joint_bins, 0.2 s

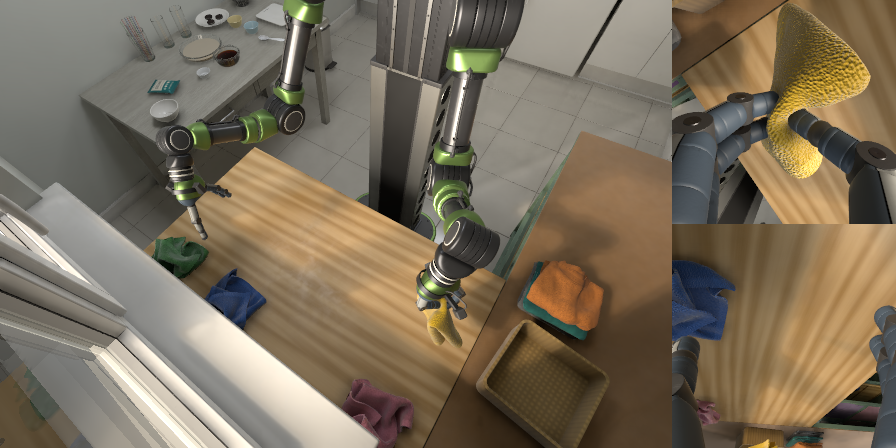R joints 14 18 98 32 -87 158, 589 -258 1004, -9 24 -97, -94 -35 0, 126, tips 0 -76 146, 12 74 147, -12 74 147. L joints 26 13 114 23 -107 128, 490 409 1040, -11 20 -97, 81 -56 -21, 6, tips 0 11 143, 12 -11 145, -12 -13 146. Torso joints 708. Base. Camera 820 407 1833, -40 -35 -85, -57 82 -7

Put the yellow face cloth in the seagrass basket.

128 129 127 129 127 130 255 128 128 128 128 128 128 128 128 128 142 133 121 131 127 126 0 128 128 128 128 128 128 128 128 128 128 128 128 128
